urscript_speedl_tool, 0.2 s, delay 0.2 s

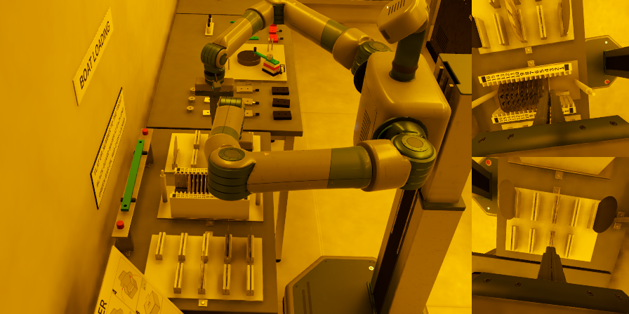R -53 1092 1534, 0 100 0, -100 0 3, 0. L 2 1089 1221, 0 100 0, 100 0 -2, 4. Base. Camera 1191, 1 63 77, 100 -2 0

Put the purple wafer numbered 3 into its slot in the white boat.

speedl(in_tool([0.017, -0.005, -0.176, 0.00, 0.00, 0.00]), a=5) # right
rq_move(255) # right
speedl(in_tool([-0.005, 0.001, -0.083, 0.00, 0.00, 0.00]), a=5) # left
rq_move(241) # left
set_base([0.000, 0.000, 0.00])
